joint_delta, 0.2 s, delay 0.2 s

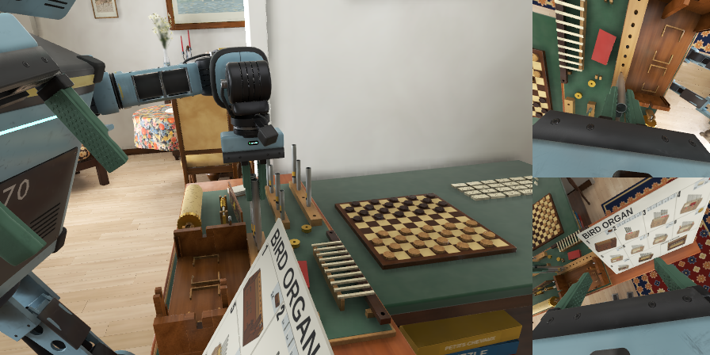R joints 131 73 -65 134 -83 95 -118, 402 -294 365, 49 11 -87, 3 -99 -11, 110. L joints 121 28 -91 102 -85 90 -4, 484 95 190, 0 0 -100, -98 -21 0, 15. Torso joints 413. Base. Camera 561 -511 453, -8 93 -36, 100 7 -5

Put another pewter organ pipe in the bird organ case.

L490501495502489492500486 B500500500
